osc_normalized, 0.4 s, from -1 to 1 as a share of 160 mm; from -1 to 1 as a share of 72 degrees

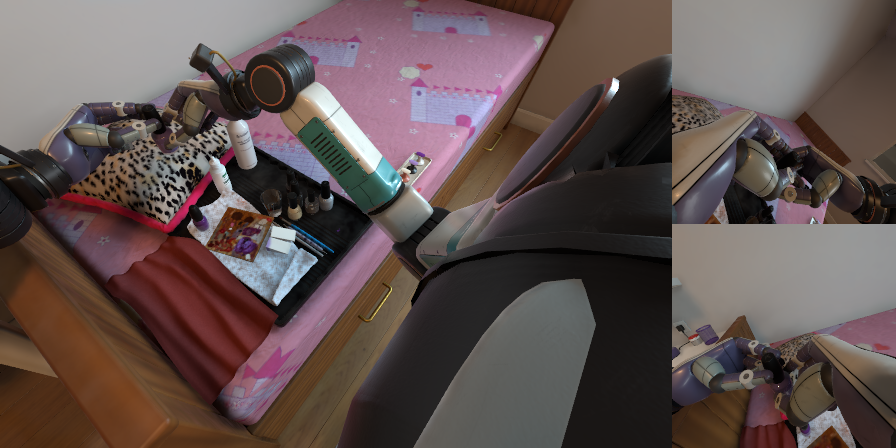R 574 -219 292, 31 75 -59, 92 -39 0, 3, tips 11 35 120, 16 72 123, 7 32 77, -8 28 70, -16 30 60. L 581 -211 328, -44 -89 -11, -90 44 0, 14, tips 13 -34 121, 22 -62 123, 5 -64 123, -8 -29 64, -17 -31 56. Camera 117 -58 615, 36 -47 -81, -79 -61 0

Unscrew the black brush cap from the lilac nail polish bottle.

[-0.011, 0.003, -0.003, -0.007, 0.002, -0.119, 1.00, 0.002, -0.003, 0.007, 0.002, -0.006, -0.003, 0.001, -0.003, -0.023, 0.001, -0.004, -0.012, -0.002, 0.005, -0.006, -0.005, 0.003, -0.002, 0.001, 0.004, 0.078, 1.00, 0.000, 0.000, 0.000, -0.001, -0.006, 0.006, 0.003, 0.005, -0.007, 0.000, 0.000, 0.000, 0.000, 0.000, 0.000]
